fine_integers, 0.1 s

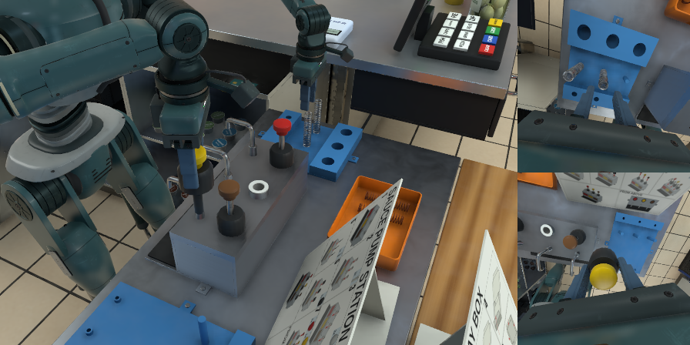R 455 -190 1132, 1 -1 -100, 41 -91 1, 51. L 422 349 942, 0 0 -100, 4 -100 0, 34. Base. Camera 790 -630 1567, -36 69 -63, 89 45 -1
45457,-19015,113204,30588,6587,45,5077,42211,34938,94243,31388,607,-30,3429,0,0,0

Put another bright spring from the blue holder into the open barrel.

45450,-19010,113251,30588,6587,49,4241,42376,35051,93343,31390,609,-34,3429,-14,-3,0
